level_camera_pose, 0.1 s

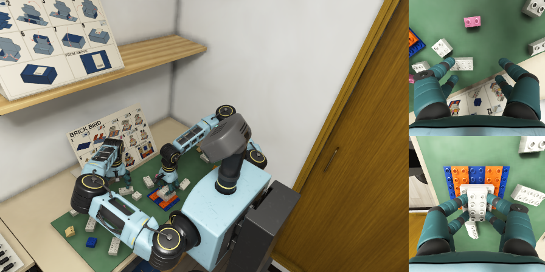R -44 963 856, -1 100 1, -79 -2 62, 25, tips 18 -20 130, 19 21 131, -19 21 131, -19 -20 130. L -266 937 826, 0 100 0, -93 0 -36, 74, tips 19 45 131, 19 -45 131, -19 -44 131, -19 44 131. Base. Camera 1027, 8 59 80, 99 -14 0
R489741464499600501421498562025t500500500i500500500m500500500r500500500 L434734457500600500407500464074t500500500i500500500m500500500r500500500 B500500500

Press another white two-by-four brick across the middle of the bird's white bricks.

R489743464499600501421498562010t500523490i500463480m500463479r500535481 L434734456500600500407500464073i500501500r500500499
